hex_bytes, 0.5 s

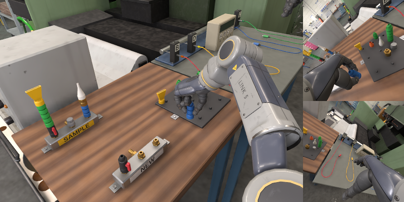R 469 209 689, 0 100 0, -56 0 83, 96, tips 15 -12 123, 21 106 124, 4 106 125, -13 107 122, -28 104 102. L 94 403 491, 0 100 0, 78 0 -63, 13, tips 15 -30 124, 24 -58 125, 7 -59 125, -10 -41 58, -21 -40 52. Base. Camera 1369, -3 60 80, 100 5 0

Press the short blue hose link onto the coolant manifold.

8008008008008008000008008008008008008008008008008008008008008008003016C8757800800800FFF8008008008008008008008008007F47F77FB7FD7F67F4800800800
